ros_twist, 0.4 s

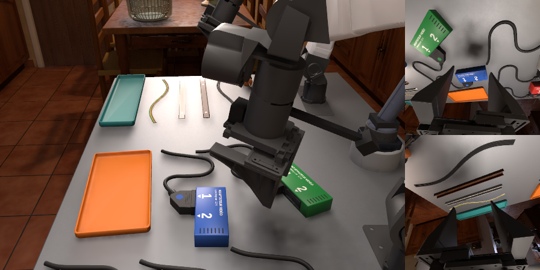R 331 -298 124, 46 4 -89, 5 100 7, 75. L 254 233 112, 14 -13 -98, 44 89 -5, 75. Camera 351 669 459, 3 -86 -51, -100 -2 -1

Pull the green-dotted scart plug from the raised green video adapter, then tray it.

right_twist: {linear: {x: 0.000, y: 0.000, z: 0.000}, angular: {x: 0.00, y: 0.00, z: 0.00}}
right_gripper: {position: 0.075}
left_twist: {linear: {x: -0.073, y: -0.069, z: -0.002}, angular: {x: 0.21, y: 0.10, z: -0.69}}
left_gripper: {position: 0.075}
